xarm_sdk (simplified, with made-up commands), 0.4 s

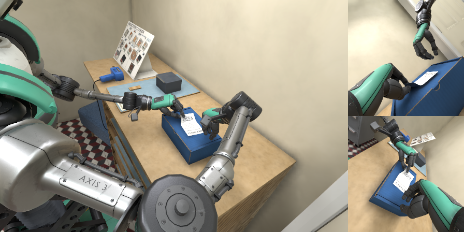R 552 -226 922, 10 -1 -99, 19 98 1, 12, tips 15 33 125, 21 60 126, 4 60 125, -13 61 121, -27 63 109. L 549 -67 899, 62 -41 -66, -56 36 -75, 0, tips 16 -41 124, 17 -52 125, 6 -45 64, -10 -43 56, -22 -42 51. Base. Camera 148 -528 1366, 49 62 -61, 82 -57 7
right.set_servo_cartesian([551.7, -225.8, 921.8, 179.2, 6.0, 169.0])
right.set_gripper_position(108)
right.move_thumb(15.1, 33.1, 124.6)
right.move_index(21.0, 60.3, 125.7)
right.move_middle(4.2, 60.4, 125.0)
right.move_ring(-12.6, 60.8, 121.4)
right.move_little(-27.1, 62.7, 109.3)
left.set_servo_cartesian([548.7, -67.2, 898.6, -131.5, -0.2, -123.3])
left.set_gripper_position(0)
left.move_thumb(15.8, -40.9, 123.7)
left.move_index(16.6, -51.8, 125.3)
left.move_middle(6.2, -44.7, 63.5)
left.move_ring(-10.0, -42.8, 56.0)
left.move_little(-22.0, -42.1, 50.8)
base.move(0.0, 0.0, 0.0)

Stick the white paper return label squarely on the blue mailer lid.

right.set_servo_cartesian([551.0, -225.8, 922.6, 179.2, 6.0, 169.0])
right.move_thumb(15.3, 33.1, 124.7)
right.move_index(21.0, 60.5, 124.9)
right.move_middle(4.2, 60.6, 125.0)
right.move_ring(-12.6, 60.7, 121.4)
right.move_little(-27.2, 62.7, 109.4)
left.set_servo_cartesian([546.4, -67.5, 898.3, -131.6, -0.2, -120.5])
left.move_thumb(18.8, -47.7, 121.6)
left.move_index(17.6, -45.6, 123.2)
left.move_middle(6.2, -44.7, 63.6)
left.move_ring(-10.1, -42.4, 55.7)
left.move_little(-21.4, -41.3, 50.6)
